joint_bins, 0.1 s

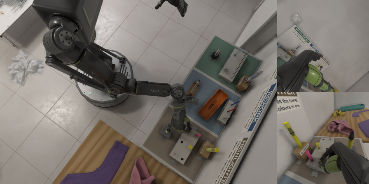R joints 40 11 -13 56 -38 -77 136, 658 -406 45, 68 -26 -68, -35 -94 0, 0, tips 15 39 124, 16 54 125, 6 44 65, -10 40 59, -21 40 53. L joints 44 61 -60 119 39 14 114, 438 69 325, -11 -99 13, -98 9 -18, 96, tips 15 12 123, 21 -106 124, 4 -106 125, -13 -107 122, -28 -104 102. Torso joints 431. Base. Camera 421 -550 1061, -6 27 -96, 98 20 0

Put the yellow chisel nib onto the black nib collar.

126 130 130 141 132 125 117 0 128 128 128 128 128 128 128 128 128 128 128 128 128 128 128 128 128 128 128 128 128 128 255 128 128 128 128 128 128 128 128 128 128 128 128 128 128 128 128 128 128 128
